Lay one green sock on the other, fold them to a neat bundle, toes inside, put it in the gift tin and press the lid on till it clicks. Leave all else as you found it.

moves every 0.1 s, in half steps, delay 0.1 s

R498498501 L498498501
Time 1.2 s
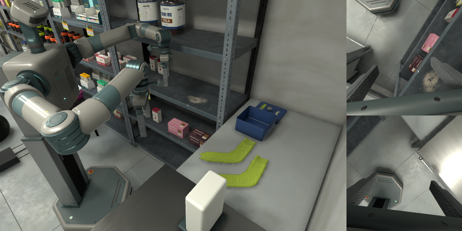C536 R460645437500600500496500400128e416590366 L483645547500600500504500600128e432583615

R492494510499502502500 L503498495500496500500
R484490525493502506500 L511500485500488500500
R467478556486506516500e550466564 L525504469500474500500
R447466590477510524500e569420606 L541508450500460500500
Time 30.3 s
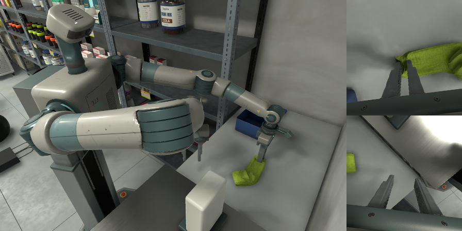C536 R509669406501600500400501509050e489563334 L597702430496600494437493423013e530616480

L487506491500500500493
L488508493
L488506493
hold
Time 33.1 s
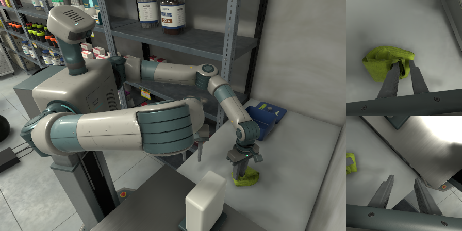C536 R509670406500600500400500509050e488563334 L561697402500600500410500457025e531608480

L504438515
L528432536
L557432560
L577436573
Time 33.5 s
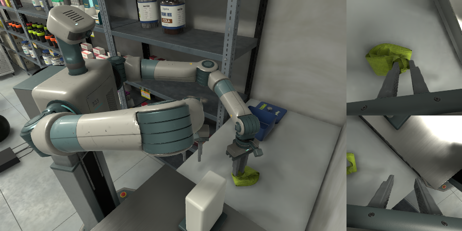C536 R509670406500600500400500509050e488563334 L564686406500600500410500457025e532602484

L583442582
L580444578
L564456564
L547466546
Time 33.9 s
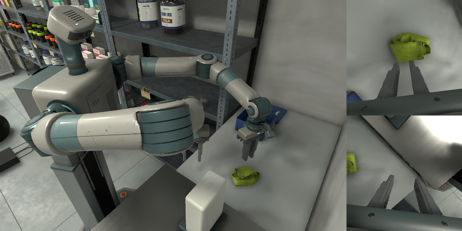C536 R510670406500600500400500509050e488564334 L576678418500600500410500457025e532598491

L525480526
hold
hold
hold
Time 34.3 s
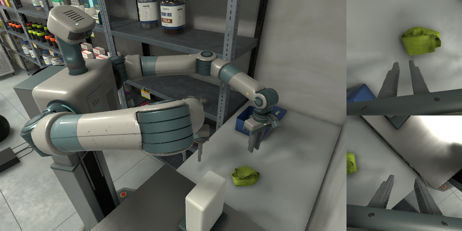C536 R509670406500600500400500509050e488563334 L581674422500600500410500457025e532597492

L498498501
hold
L492490502
L483474506
L467442517
L447404528
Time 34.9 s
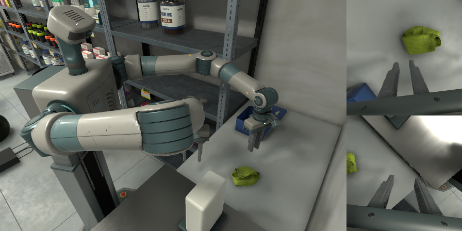C536 R510670406500600500400500509050e488563334 L579671423500600500410500457025e532594495

L431372536
L418352542e485414568
L412342543e478408568
L409338546
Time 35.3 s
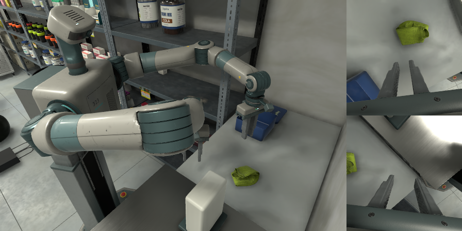C536 R509670406500600500400500509050e488563334 L569652429501600500410501457025e530581507

R502500499 L409338546
R506500498500502500500 L409338546
R520502499500512500510 L406340545
R543504499500524500500 L399342543
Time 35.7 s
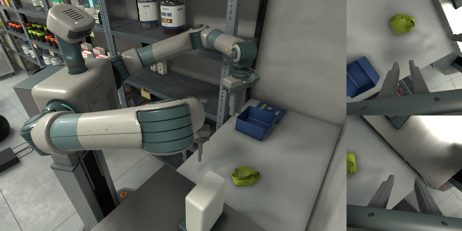C536 R511670406500600500401500511056e489564334 L553622437501600499410501457025e524567517

R574510499500540500517 L387350533499500502500e458420538
R599514501500552500500 L371366519496500501500e455422534
R615516499500560500513 L353386505493500498500
R624516499500564500500 L336410489491500496500
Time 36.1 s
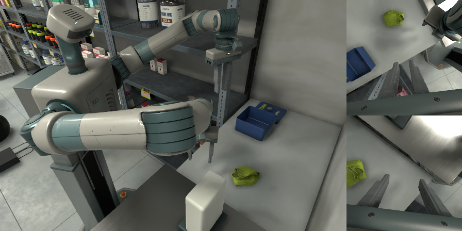C536 R523672407500600500405500533084e492568338 L536602442502600498410500457025e517553524

R628516498500566500513e530540552 L325426479489500497500
R628516500499568498500 L321438470487500497500
R628516500499568498513 L318444467487500497500
R628516500499566498500 L317448465487500497500e455424485
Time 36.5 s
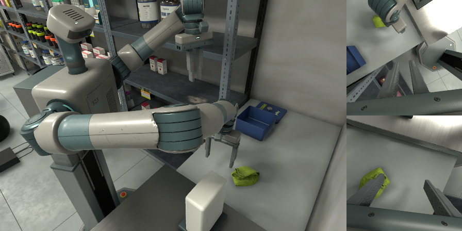C536 R547675407499600500428499569112e497575347 L505589438506599490410501456025e510542526

R622522499499562498511 L317448465486500495500
R609528499499558496500 L315446465486500495500
R586544498499546496500 L318448467487500497500
R558560500499532496500 L324450467487500497500
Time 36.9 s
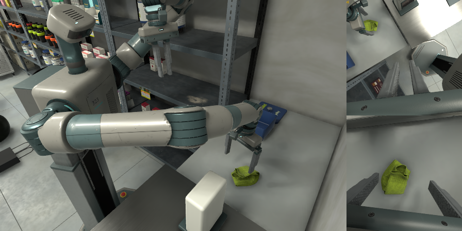C536 R564679407498600500452499588123e501585359 L479581433510598484410501456025e500527521

R531566498 L345456470487500499500e431424466
R512558499 L380466475489500499500
R504540499499502498500 L419478484
L454488491
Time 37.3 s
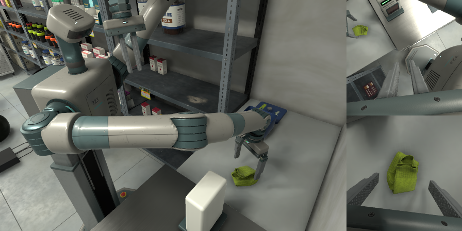C536 R570689407499600500461500592123e502594364 L456575429512597477410501456025e489515517

R499508498 L480494495
hold
hold
hold
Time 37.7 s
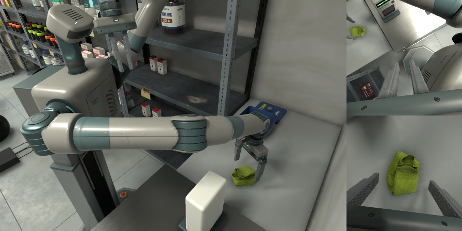C536 R570691407499600500462500592123e502595364 L453574429511597477410500456025e488515516

R496496499
hold
L497500497
R496496499
hold
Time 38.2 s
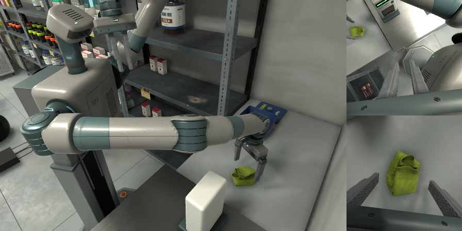C536 R570691407499600500462500592123e502595364 L453574428511597477410500456025e488515516

hold
hold
R497506497500500500496
R497518497500500500487
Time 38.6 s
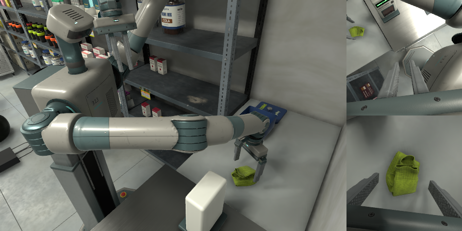C536 R570691407499600500462500592121e502595364 L453574428511597477410500456025e488515516

R499536496
R499550496500500500497
R499554496
R497548497
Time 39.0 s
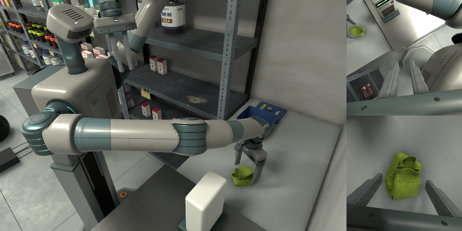C536 R570698406499600500462500592107e502600365 L453574428511597477410500456025e488515516

R498534499
R498522499499500498460
R498510499499500498460
R496502499500500500460
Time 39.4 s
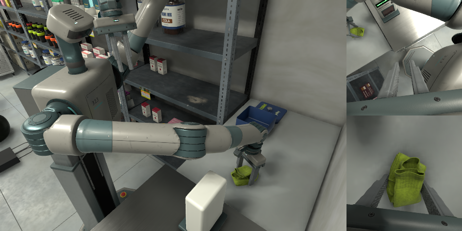C536 R571703406500600500462500592067e502603366 L453574428511597477410500456025e488515516

R496502499502500499490
R496502501502500499490
R496502499502500499490
R496500499500500500490
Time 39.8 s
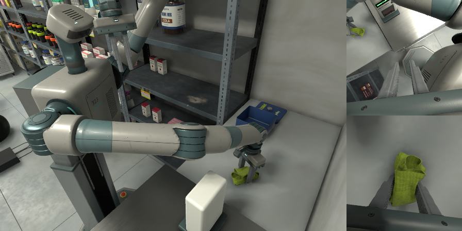C536 R570703406500600500461500592029e502604366 L453574428511597477410500456025e488515516

R498500499500500500490
R498500499500500500490
R498500499500500500490
R498500499500500500490
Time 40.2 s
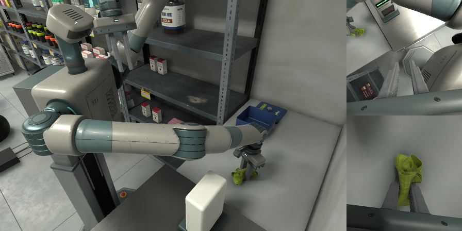C536 R570703406500600500461499592020e502604366 L452574428511597477410500456025e488515516

hold
hold
hold
R496498499500500500492
R496496499500500500492
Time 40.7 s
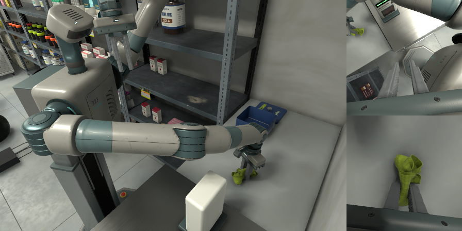C536 R570703406500600500461499592015e502604366 L453574428511597477410500456025e488515516

R498490499500500500493
R498476499500500500493
R496458499500500500493
R491434498
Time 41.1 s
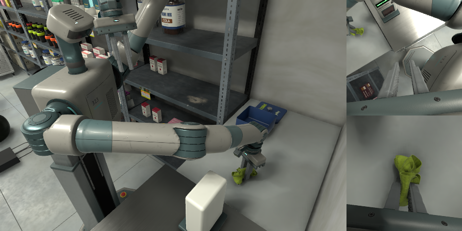C536 R570700406500600500461500592015e502602365 L453574428511597477410500456025e488515516

R483416498
R467400500e491414467
R447390501e487400456
R424386503501498502500
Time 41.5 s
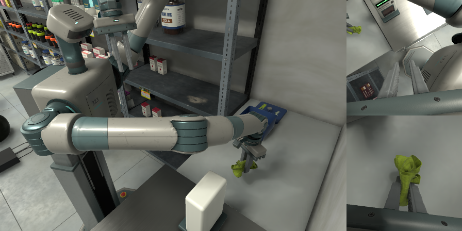C536 R566686406500600500461500592015e501588359 L453574428511597476410500456025e488515516

R407384501501496502500
R394384497501486502500
R382386491501478502500
R373388487501468502500
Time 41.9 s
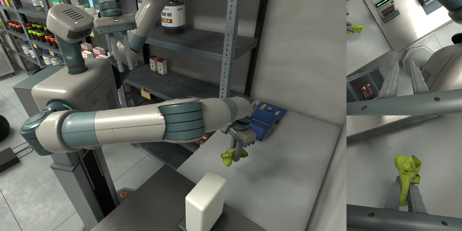C536 R551667406501600500456500590015e495569348 L453574428511597476410499456025e488515516

R365390483501460502500
R363390482501456502500e439412433
R363390480499454504500
R366394477499456504500
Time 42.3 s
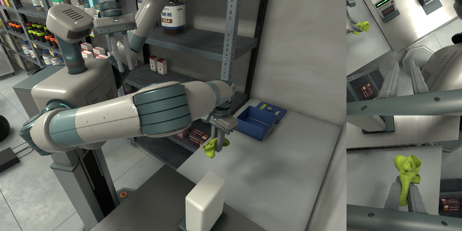C536 R529649404501600500437500577015e485553336 L452574428511597476410500456025e488515516

R367402466499456502500
R375422441501460502500
R381442415501464502500e413472396
R388462388501468502500e403490382
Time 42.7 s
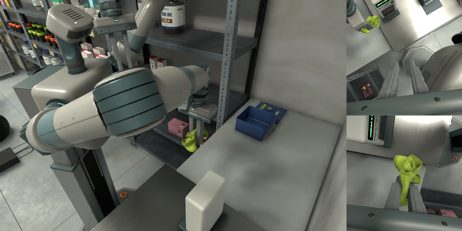C536 R508635395501600500421500561014e472543322 L452574428511597476410499456025e488515516

R395476372501472502500e393506373
R398484363499474502500e385522369
R399486359499474502500e373534370
R397486359499474502500e362542375
